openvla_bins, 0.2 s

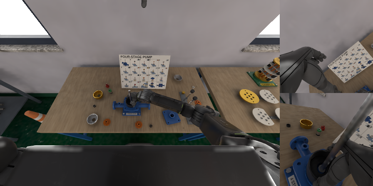R -67 65 704, -28 64 71, -50 -73 47, 73, tips 11 -2 104, 20 84 105, 5 84 105, -9 36 47, -18 35 42. L 10 -259 250, 0 54 84, 0 84 -54, 81, tips 13 10 103, 18 -89 104, 3 -90 105, -11 -90 102, -24 -88 86. Base. Head 0 57. Camera 1537, 0 -54 -84

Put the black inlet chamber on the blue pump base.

128 128 128 128 128 128 233 127 115 128 128 135 127 128 135 128 128 128 128 128 128 128 128 128 128 128 128 128 255 128 128 128 128 128 128 128 128 128 128 128 128 128 128 128 128 128 128 128 128
